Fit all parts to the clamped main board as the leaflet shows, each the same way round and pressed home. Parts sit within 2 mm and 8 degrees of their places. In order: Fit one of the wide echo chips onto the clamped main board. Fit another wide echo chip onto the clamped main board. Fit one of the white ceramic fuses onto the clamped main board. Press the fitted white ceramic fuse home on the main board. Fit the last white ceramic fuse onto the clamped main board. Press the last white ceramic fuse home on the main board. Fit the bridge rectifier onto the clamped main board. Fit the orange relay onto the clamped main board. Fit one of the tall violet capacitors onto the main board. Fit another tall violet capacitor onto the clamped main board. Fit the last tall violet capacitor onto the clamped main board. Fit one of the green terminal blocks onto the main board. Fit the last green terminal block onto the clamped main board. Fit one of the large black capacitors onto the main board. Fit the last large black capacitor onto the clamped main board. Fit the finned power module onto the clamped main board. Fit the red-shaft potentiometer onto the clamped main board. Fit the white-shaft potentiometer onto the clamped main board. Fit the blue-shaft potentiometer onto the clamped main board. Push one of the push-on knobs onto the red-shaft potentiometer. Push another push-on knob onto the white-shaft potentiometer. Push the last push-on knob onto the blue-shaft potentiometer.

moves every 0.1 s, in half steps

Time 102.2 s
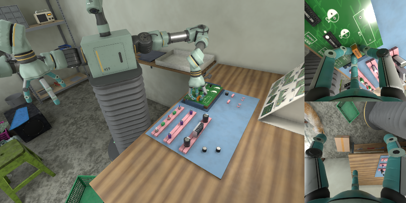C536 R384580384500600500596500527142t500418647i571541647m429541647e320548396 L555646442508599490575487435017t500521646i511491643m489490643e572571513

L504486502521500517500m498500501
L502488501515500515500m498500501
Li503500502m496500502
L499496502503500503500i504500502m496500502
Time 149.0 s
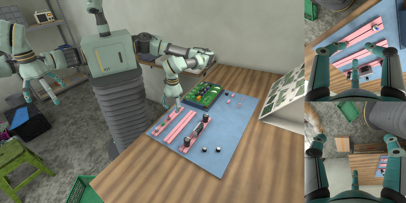C536 R384580384500600500596500527142t500418647i571541647m429541647e320548396 L513636411500600499566501575053t500535647i530483647m470483647e563591458

L404502413500500500500
L418510426
L433518442500500500500
L457530463500500500500
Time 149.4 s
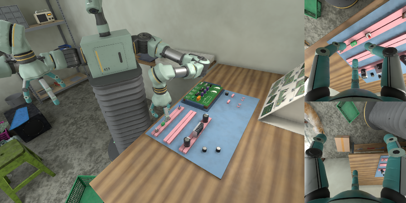C536 R383580384500600500596500527142t500418647i571541647m429541647e320548396 L498637398500600500566500575053t500535647i530483647m470483647e552593440

L479538483
L493534495
L500524500
L501514503
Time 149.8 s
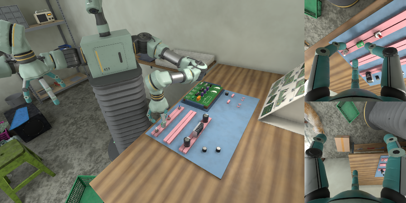C536 R383580384500600500596500527142t500418647i571541647m429541647e320548396 L495643395500600500566500575053t500535647i530483647m470483647e549597438

hold
hold
hold
hold
Lt500503500i494503502m506504502
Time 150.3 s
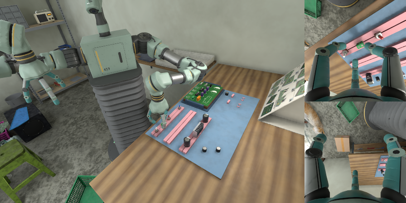C536 R383580384500600500596500527142t500418647i571541647m429541647e320548396 L495644395500600500566500575053t500535647i530483647m470483647e549598439

hold
Li494503502m506504502
Li494504501m506503501
Li493504501m507504501
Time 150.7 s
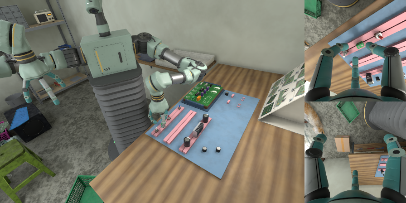C536 R383580384500600500596500527142t500418647i571541647m429541647e320548396 L495644395500600500566500575045t500538647i523487650m477487649e549598439

Li492505500m508504500
Li490505498m509505498
Li489506497m510506497
Li491505497m509505497
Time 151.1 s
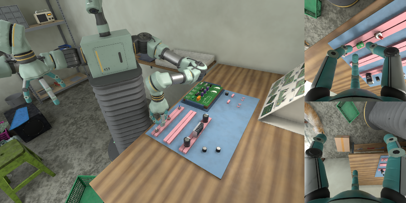C536 R384580384500600500596500527142t500418647i571541647m429541647e320548396 L495644395500600500566500575029t500537647i512493648m487492648e549598439

hold
hold
hold
L501504503
L501510503
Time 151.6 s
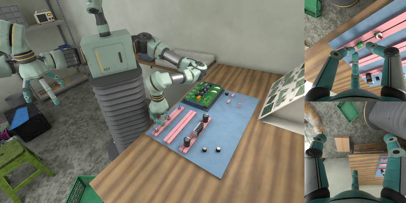C536 R384580384500600500596500527142t500418647i571541647m429541647e320548396 L495644395500600500566500575021t500538647i507496647m492495647e549598439

L501520503
L501524503
L501522503
L501516503
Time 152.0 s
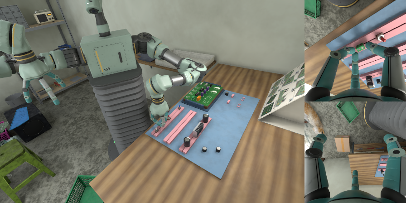C536 R384580384500600500596500527142t500418647i571541647m429541647e320548396 L496648395500600500566500575021t500538647i507496647m492495647e549600440

hold
hold
hold
hold
Lt500495500i496502500m504503500
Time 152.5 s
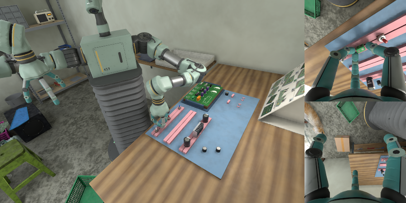C536 R383580384500600500596500527142t500418647i571541647m429541647e320548396 L496649395500600500566500575021t500538647i507496647m492495647e549601440

hold
Lt500495500
Lt500495500
Lt500499499i497501498m504501498
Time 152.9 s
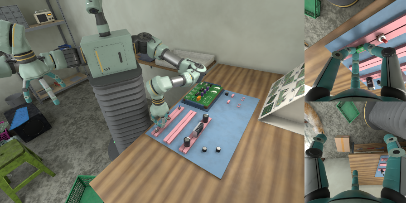C536 R384580384500600500596500527142t500418647i571541647m429541647e320548396 L496649395500600500566500575015t500532647i506497648m493497648e549601440

Lt500491497i486508491m514507491
Lt500482493i476513482m524513482
Lt500476490i470516474m530516474
L499494502
L499484502
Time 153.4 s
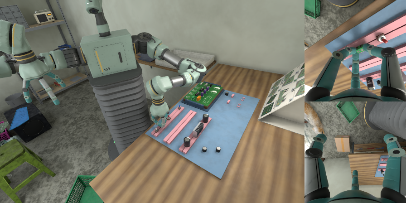C536 R384580384500600500596500527142t500418647i571541647m429541647e320548396 L496649395500600500566500575011t500530646i505498647m495498647e549601440

L502464505
L508442512
L526428532
L548428558
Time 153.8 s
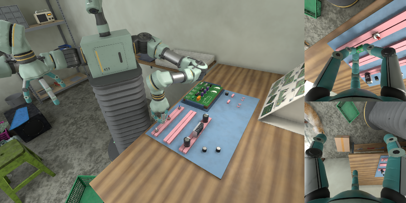C536 R383580384500600500596500527142t500418647i571541647m429541647e320548396 L497642397500600500566500575011t500529646i505498647m495498647e551596440

L570440587
L586460606
L595476617
L598488620
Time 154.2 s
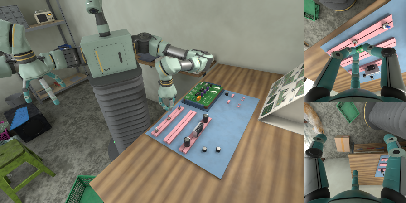C536 R384580384500600500596500527142t500418647i571541647m429541647e320548396 L510634412500600499566501575011t500529646i505498647m495498647e562591456

L599494622
L597498622
L594500618
L588500612
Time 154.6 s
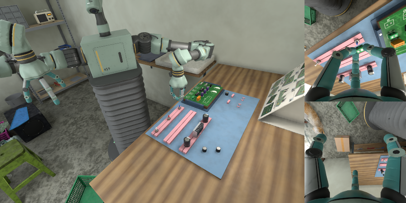C536 R384580384500600500596500527142t500418647i571541647m429541647e320548396 L526634431500600499566501575011t500529646i505498647m495498647e572585484

L580504600
L568510586
L552522564
L530534538
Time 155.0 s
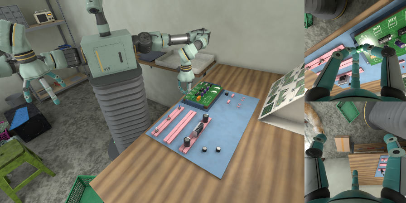C536 R384580384500600500596500527142t500418647i571541647m429541647e320548396 L538636446500600500566500575011t500529646i505498647m495498647e572573508

L512538518
L502530505
L499520502
L499510502500498500500
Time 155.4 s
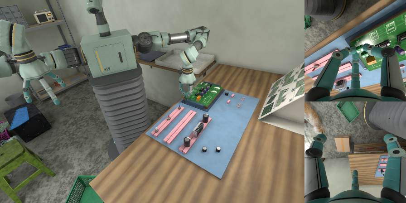C536 R384580384500600500596500527142t500418647i571541647m429541647e320548396 L540641448500600500566500575011t500529646i505498647m495498647e572572510

hold
hold
hold
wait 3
L497502501498500499500
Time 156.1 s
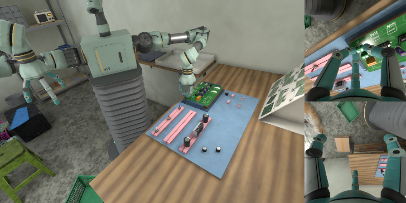C536 R384580384500600500596500527142t500418647i571541647m429541647e320548396 L540642448500600500565500576011t500529646i505498647m495498647e572572510

L499504502496500498500
L498506504
L498506504
L498506504
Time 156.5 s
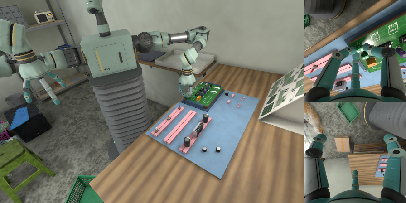C536 R384580384500600500596500527142t500418647i571541647m429541647e320548396 L540643448500600498565501576011t500529646i505498647m495498647e572572510

L499508502
L499506502
hold
hold
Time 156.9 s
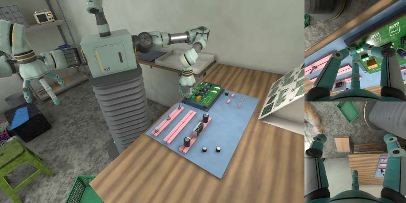C536 R384580384500600500596500527142t500418647i571541647m429541647e320548396 L540645448500600499565501576011t500529646i505498647m495498647e572572510

hold
L499504502
L499510502
L499514502
L499518502
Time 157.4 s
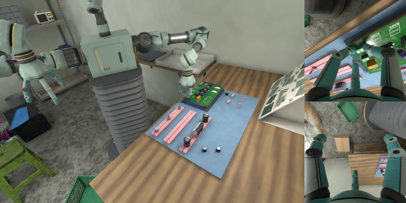C536 R384580384500600500596500527142t500418647i571541647m429541647e320548396 L540645448501600498565501576010t500529645i505498646m495498646e572573510

hold
L499516502
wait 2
L499508502t500489496i484508489m516508489
L499504502t500499500i499500500m501500500
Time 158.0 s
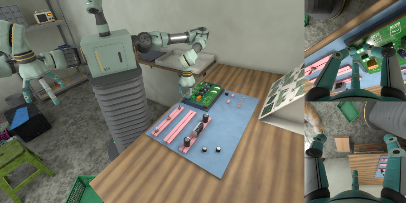C536 R383580384500600500596500527142t500418647i571541647m429541647e320548396 L540645448501600499565500576011t500530645i505498646m495498646e572573510

L499500502t500501500i501499500m499499500
L498498504t500502500i502499500m498499500
L498494504t500503500i503499500m497499500
L498492504t500508500i510495499m491495499
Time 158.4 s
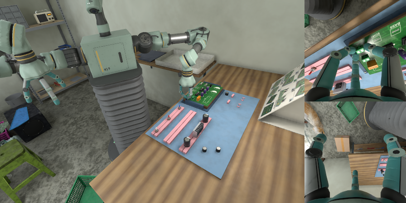C536 R384580384500600500596500527142t500418647i571541647m429541647e320548396 L540645448500600499565501576017t500533645i507497647m492497647e572573510

L499486502t500514501i524486499m478486499
L498476499t500510501m479487500
L500456494500504500500t500503500i514491500m486491500
L505438483500512500500t500497500
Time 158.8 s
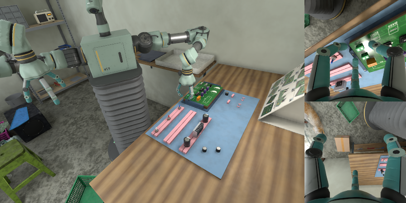C536 R384580384500600500596500527142t500418647i571541647m429541647e320548396 L540642448500600498565501576057t500544646i529484646m472484646e572572510

L514430454500530500500t500495500
L524432421500550500500t500494500
L531448392502568501500t500493500
L537464372502578501500e503544376
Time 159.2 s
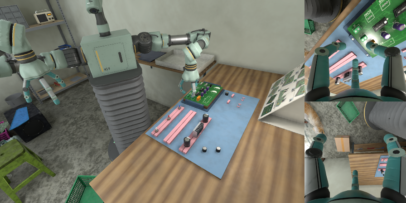C536 R384580384500600500596500527142t500418647i571541647m429541647e320548396 L543632437500600498581501559055t500537646i530483646m470483646e573576502

L540482365502584501500
L541490363501584498500
L538496371499582497500
L536502381499576497500
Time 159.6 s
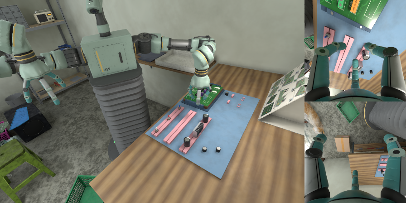C536 R384580384500600500596500527142t500418647i571541647m429541647e320548396 L550630415499600500599501516053t500535646i530483646m470483646e572581481

L531510398499564497500
L525518417499552497500
L517530448499534497500
L508538475
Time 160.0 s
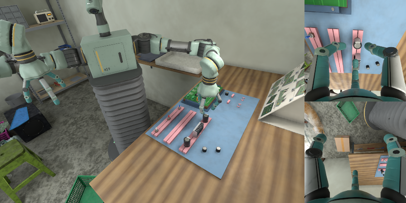C536 R384580384500600500596500527142t500418647i571541647m429541647e320548396 L554632400499600500599501484053t500535646i530483646m470483646e569581468

L502534494
L499524502
L499512502
L499506502
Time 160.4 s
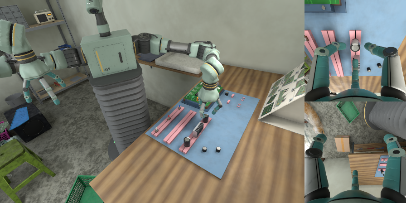C536 R384580384500600500596500527142t500418647i571541647m429541647e320548396 L555637399500600500598500481053t500535646i530483646m470483646e569583468

hold
hold
hold
L499504502t500497500i497501500m503502500
L499512502t500496500i497502500m504502500
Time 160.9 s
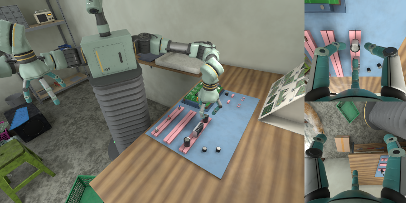C536 R384580384500600500596500527142t500418647i571541647m429541647e320548396 L555638399500600500598500481052t500534646i529483646m471483646e569584468

L499524502t500496500i497502500
L499530502t500499500i499500500m501500500
L499528502t500496499i494503499m506503499
L498520504t500498500i498501500m501501500
